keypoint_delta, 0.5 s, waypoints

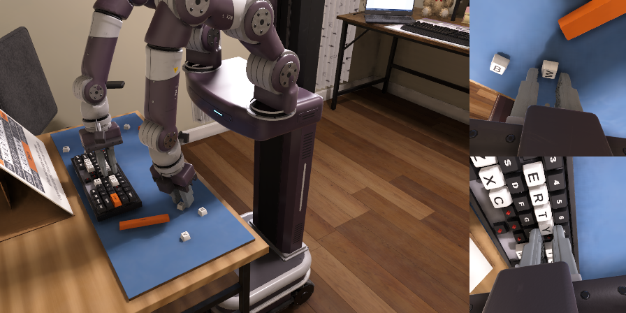R -347 588 858, 5 100 -9, 86 0 51, 15. L -135 608 755, 12 96 24, -89 0 46, 25. Base. Camera 1399, 0 54 84, 100 1 0

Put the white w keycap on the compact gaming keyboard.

R499500500492501496509500507 L499501500514500492487500506 B500500500
